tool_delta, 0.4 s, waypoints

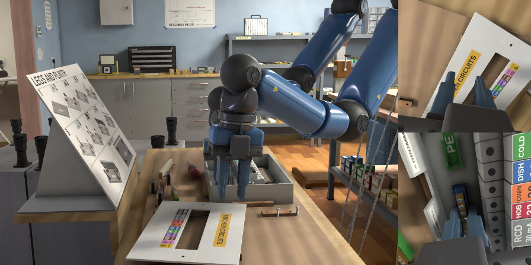R 54 378 1134, -1 100 0, 100 1 4, 12. L 57 286 816, -8 100 -5, -98 -9 -16, 29. Base. Camera 414, 0 20 98, 100 1 0

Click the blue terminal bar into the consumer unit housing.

R501501507499501500515 L502504503500501501500 B500500500
